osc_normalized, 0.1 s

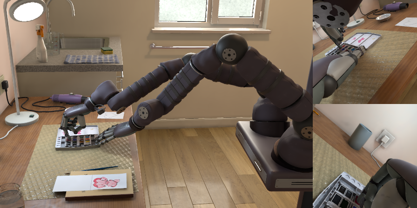R 911 -96 27, 26 4 -96, 95 17 26, 0, tips 22 47 89, 16 42 141, 7 35 80, -9 32 70, -22 31 63. L 673 -65 -1, -4 -27 -96, -95 32 -5, 32, tips 61 -118 83, 27 -159 110, 4 -171 116, -18 -161 110, -41 -137 95. Camera 609 1189 653, -4 -94 -35, -100 3 2

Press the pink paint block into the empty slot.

[0.001, -0.004, -0.012, 0.000, 0.000, 0.000, 1.00, 0.000, 0.000, 0.000, 0.000, 0.000, 0.000, 0.000, 0.000, 0.000, 0.000, 0.000, 0.000, 0.000, 0.000, 0.000, 0.004, 0.001, -0.001, 0.000, 0.000, 0.000, 0.45, 0.000, 0.000, 0.000, 0.000, 0.000, 0.000, 0.000, 0.000, 0.000, 0.000, 0.000, 0.000, 0.000, 0.000, 0.000]
